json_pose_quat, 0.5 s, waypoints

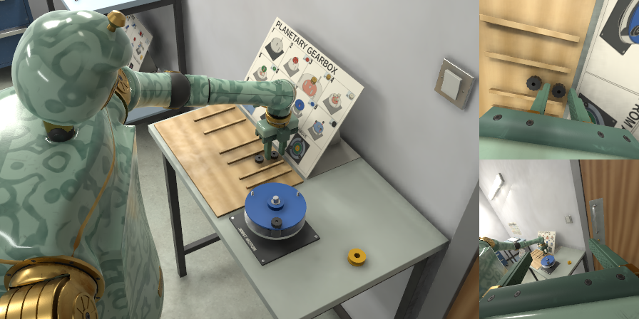R 415 -332 1318, 39 92 -7, 92 -39 -6, 110. L 439 533 827, -2 0 -100, 92 40 -2, 35. Base. Camera 256 -589 1867, 5 73 -69, 100 -7 0
{"right": {"position": [0.415, -0.332, 1.318], "rotation": [0.394, -0.621, -0.386, -0.557], "gripper": 0.110}, "left": {"position": [0.439, 0.533, 0.827], "rotation": [0.010, -0.548, -0.837, 0.005], "gripper": 0.035}, "base": [0.000, 0.000, 0.000]}

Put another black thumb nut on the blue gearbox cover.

{"right": {"position": [0.414, -0.332, 1.318]}, "left": {"position": [0.439, 0.532, 0.822], "rotation": [0.008, -0.550, -0.835, 0.004], "gripper": 0.012}}
